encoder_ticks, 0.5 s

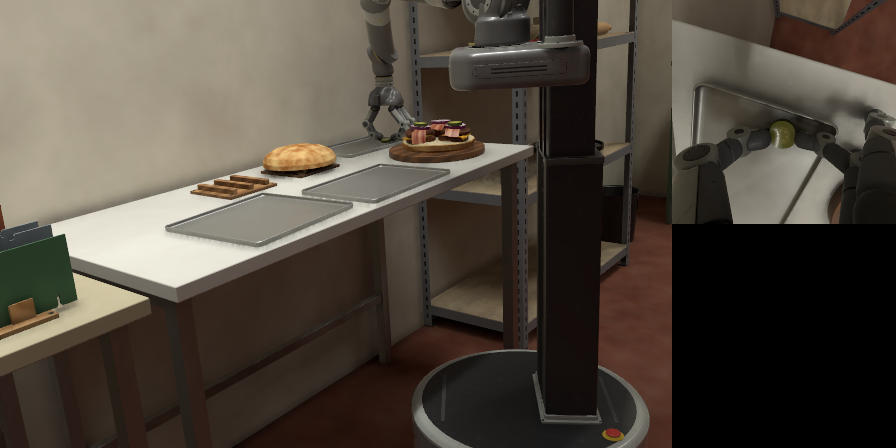R joints 39 74 -41 68 33 64 95, 388 -595 862, 0 0 -100, -94 34 0, 27, tips 0 -28 158, 30 110 169, 0 23 159, -30 108 170. Torso joints 884. Base. Camera 135 1706 1252, 18 -94 -28, -98 -17 -8
2494,2895,1586,2822,2424,2775,3132,27,0,-28,158,30,110,169,0,23,159,-30,108,170,884,0,0,2048

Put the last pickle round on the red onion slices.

2495,2890,1590,2830,2432,2766,3127,13,0,-25,156,30,120,162,0,21,160,-30,116,164,884,0,0,2048
